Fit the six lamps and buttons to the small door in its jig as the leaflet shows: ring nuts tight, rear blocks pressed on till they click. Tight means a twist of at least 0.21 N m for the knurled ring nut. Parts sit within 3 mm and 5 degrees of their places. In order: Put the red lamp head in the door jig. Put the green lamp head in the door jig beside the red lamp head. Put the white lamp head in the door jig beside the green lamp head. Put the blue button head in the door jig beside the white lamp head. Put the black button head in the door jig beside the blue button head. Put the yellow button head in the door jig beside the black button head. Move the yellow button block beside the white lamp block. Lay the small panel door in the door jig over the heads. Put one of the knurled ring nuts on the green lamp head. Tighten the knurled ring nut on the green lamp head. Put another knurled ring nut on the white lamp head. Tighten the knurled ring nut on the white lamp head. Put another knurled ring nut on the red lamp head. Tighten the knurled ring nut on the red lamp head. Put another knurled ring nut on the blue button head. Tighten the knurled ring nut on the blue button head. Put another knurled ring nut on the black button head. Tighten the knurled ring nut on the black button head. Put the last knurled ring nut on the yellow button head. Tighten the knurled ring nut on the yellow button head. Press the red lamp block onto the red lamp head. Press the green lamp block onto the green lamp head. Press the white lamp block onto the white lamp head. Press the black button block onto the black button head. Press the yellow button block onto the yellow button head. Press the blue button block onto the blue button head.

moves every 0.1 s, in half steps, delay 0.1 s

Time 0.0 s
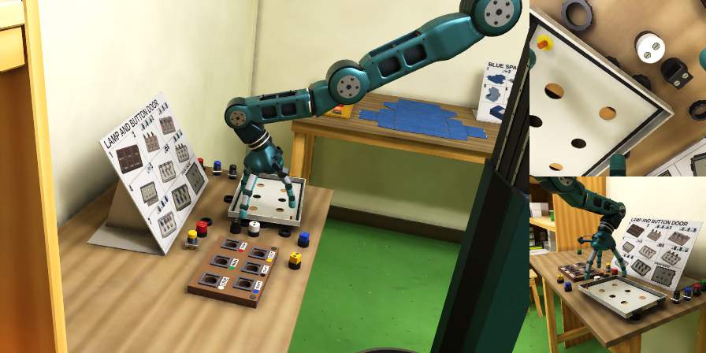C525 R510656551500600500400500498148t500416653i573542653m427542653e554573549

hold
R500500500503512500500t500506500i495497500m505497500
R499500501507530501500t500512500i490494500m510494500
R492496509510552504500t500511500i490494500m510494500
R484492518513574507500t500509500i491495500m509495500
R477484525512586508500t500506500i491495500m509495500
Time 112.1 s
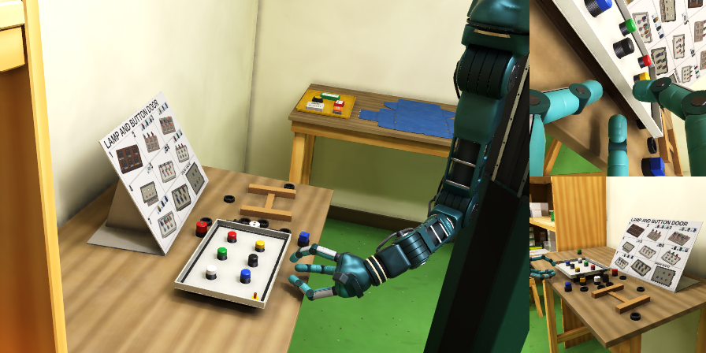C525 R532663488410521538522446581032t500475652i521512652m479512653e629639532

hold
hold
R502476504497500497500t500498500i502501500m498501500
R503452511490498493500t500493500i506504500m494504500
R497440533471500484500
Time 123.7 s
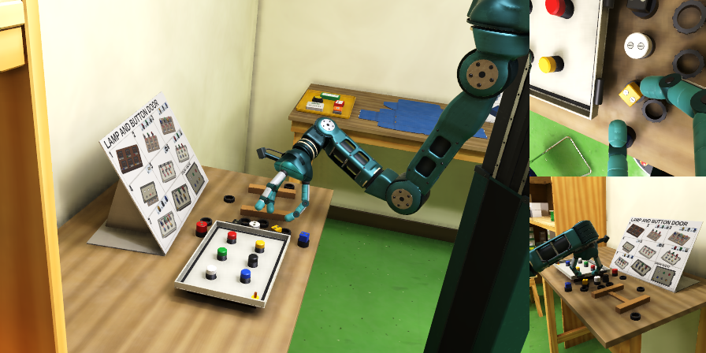C525 R521655537470587461554549568082t500416652i528516652m472516653e600636538

R502482507t500515500
R502482507t500515500
R503484506501498501500t500517500
R503488503516494512500t500517500
R501494499534488526500t500514500
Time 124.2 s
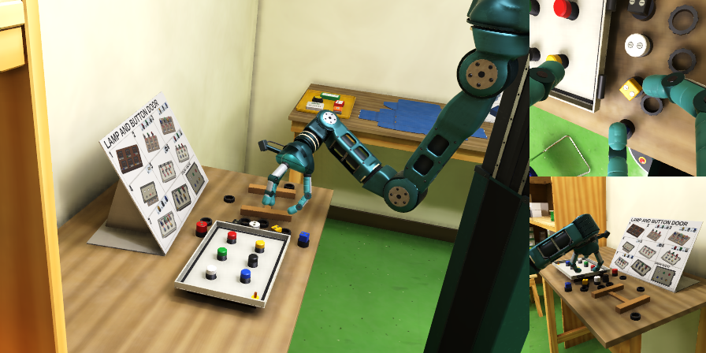C525 R522650539469588463553548570067t500443653i530517652m470517652e599635539

R504496496551480539500t500512500
R507492495564472548500t500512500
R508488497570466551500t500512500
R508488497573462551500t500503499i495497499m505497499
R507488498574458549500t500502500i501500500m500500501
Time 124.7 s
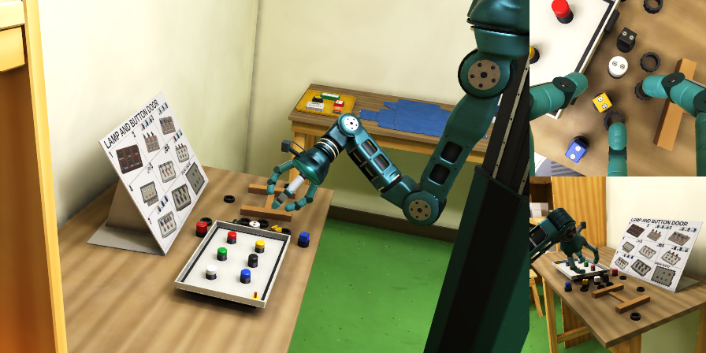C525 R522648539438579499518516597054t500463653i530517652m470517652e609638531

R508490500576454548500t500502500i499499500m501499500
R508494500574452544500t500509499i493496498m506496498
R507496501574452541500t500502500i501501500m499501500
R504500504575448539500t500501500
R504502504575446537500
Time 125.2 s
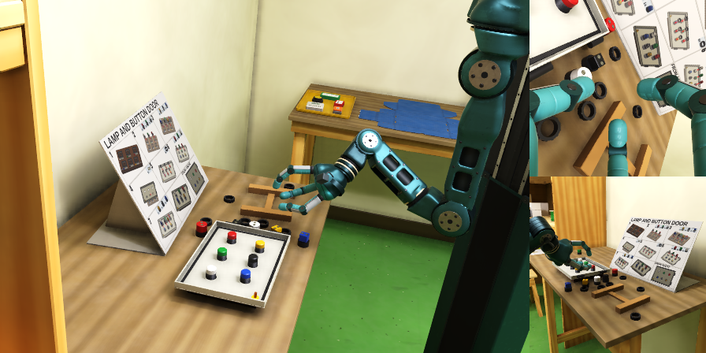C525 R524645540409541507483448583045t500467652i526515651m474515652e624640522

R504504504575444534500
R504504504573444530500
R504504504575442525500
R503504506576440524500
R503504506574438520500
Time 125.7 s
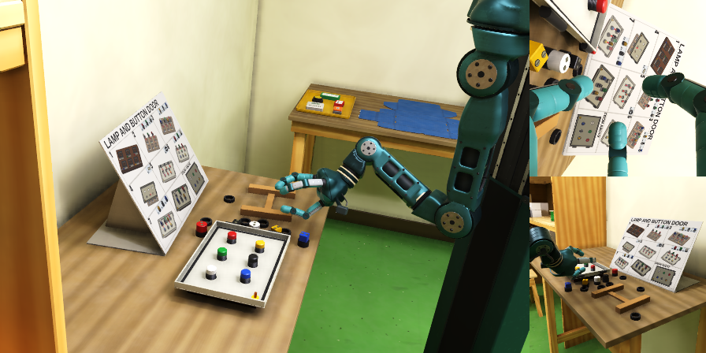C525 R525645540405519475477404516051t500466652i529517652m471517652e626639520

R502504504574436517500
R502504504573436513500
R500504503574434511500
R501504501572434507500
R501504501572434504500
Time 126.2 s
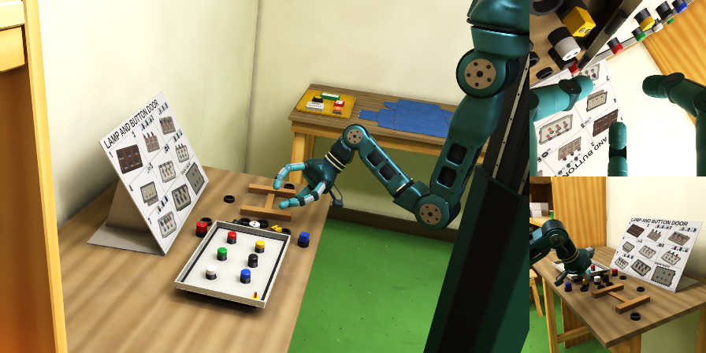C525 R526647541429537440505418443051t500466652i529517652m471517652e616639528

R500506500572434501500
R499508499573434497500
R500510497573434494500
R500514497573434491500
R501518496572436487500
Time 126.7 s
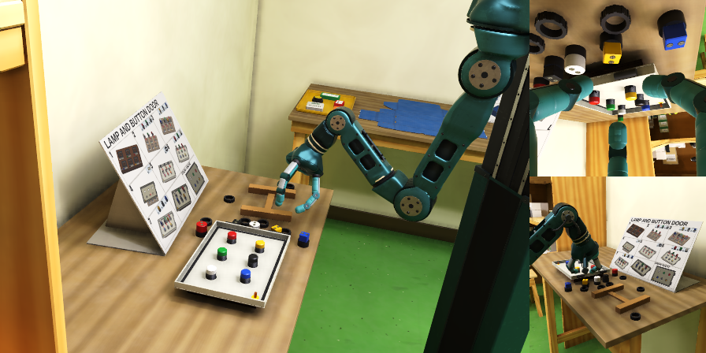C525 R527650541468579448550467420051t500466652i529517652m471517652e604637533

R501520496569438484500
R501524496560446485500
R501526496550456487500
R501528499538466489500
R501528499524478492500
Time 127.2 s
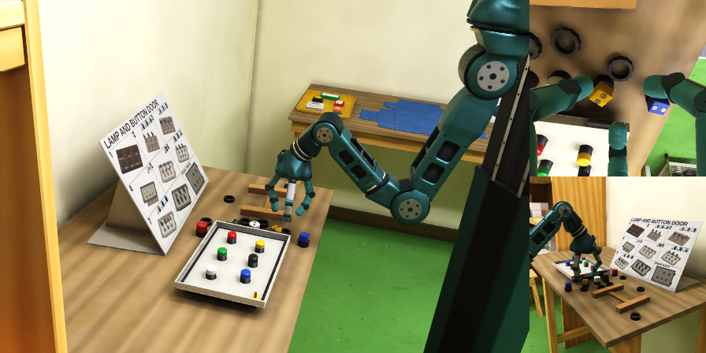C525 R528657541497600492584498445051t500466652i529517652m471517652e598636528

R501518499511490497500
R500506500
R500500500500500500500
R500500500
R500502500
R500514500
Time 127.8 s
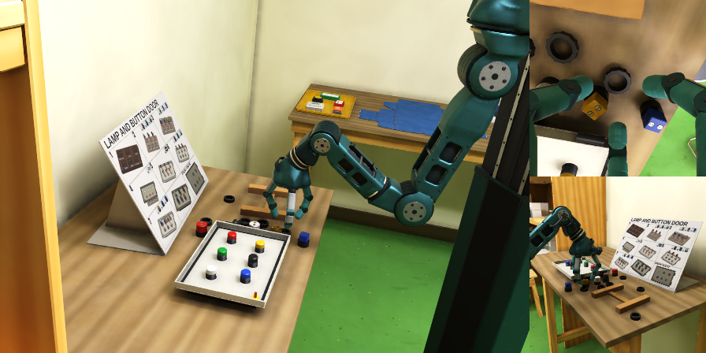C525 R528660541500600500587500451051t500466652i529517652m471517652e600637526

R500528500
R501534499
R501534499
R500532500
R500526500
